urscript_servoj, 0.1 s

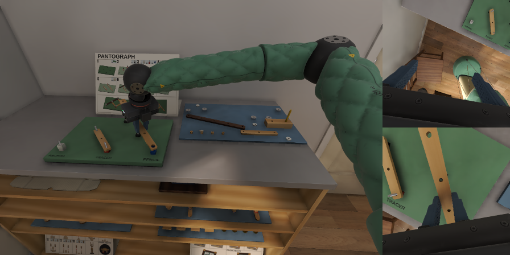R joints 103 22 -99 109 -94 73 57, 712 115 88, 25 15 -96, 52 -86 0, 23. L joints 169 67 -134 101 121 -116 30, 548 542 485, 0 0 -100, 0 -100 0, 110. Torso joints 538. Base. Head -6 34. Camera 149 -5 465, 82 -10 -57, -11 -99 0
servoj([1.8010, 0.3831, -1.7210, 1.8992, -1.6473, 1.2764, 0.9987]) # right
rq_move(202) # right
servoj([2.9486, 1.1725, -2.3324, 1.7624, 2.1196, -2.0228, 0.5239]) # left
rq_move(0) # left
set_torso([0.538])
set_base([0.000, 0.000, 0.0000])
set_head([-0.1125, 0.5945])

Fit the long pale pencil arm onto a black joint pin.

servoj([1.7994, 0.3794, -1.7210, 1.8928, -1.6482, 1.2755, 0.9961]) # right
rq_move(255) # right
set_base([0.000, 0.000, 0.0001])
